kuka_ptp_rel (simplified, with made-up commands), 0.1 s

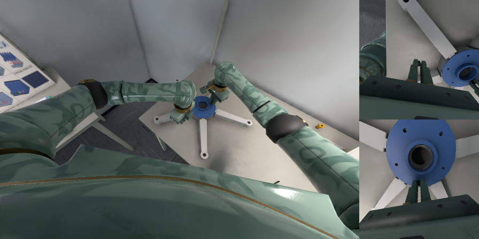R joints 56 9 -56 61 79 -110 -59, 539 -94 68, 1 0 -100, 71 70 0, 8. L joints 61 22 -84 103 93 -109 -6, 380 50 92, 0 -1 -100, 86 -51 1, 8. Torso joints 381. Base. Camera 114 13 618, 45 9 -89, 19 -98 0

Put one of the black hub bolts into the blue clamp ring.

R: PTP_REL {A1 -0.42, A2 -0.30, A3 0.94, A4 0.04, A5 -0.69, A6 -0.55, A7 12.50}
R: GRIP(0.4)
L: GRIP(0.0)
